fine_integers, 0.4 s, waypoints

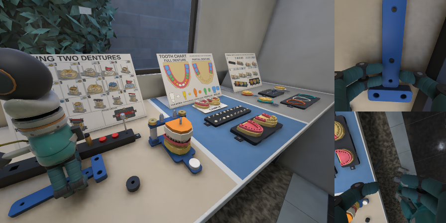R 333 -360 1042, 0 0 -100, -93 -36 0, 34, tips 0 -27 130, 12 25 130, -12 25 131. L 361 212 807, -1 -1 -100, 81 59 -1, 24, tips 0 22 130, 12 -19 131, -12 -19 131. Base. Head 0 28. Camera 199 0 1071, 88 0 -47, 0 -100 0
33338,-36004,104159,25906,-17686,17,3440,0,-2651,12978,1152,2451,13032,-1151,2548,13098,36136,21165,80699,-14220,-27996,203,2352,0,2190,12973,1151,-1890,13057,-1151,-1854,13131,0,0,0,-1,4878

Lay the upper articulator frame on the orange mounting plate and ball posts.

33315,-35944,104194,25910,-17690,-26,3451,0,-2624,12975,1152,2462,12989,-1151,2524,13086,36136,21165,85699,-14226,-28003,202,922,0,1187,12480,1151,-1188,12768,-1151,-953,12741,17,-62,-8,6,4878
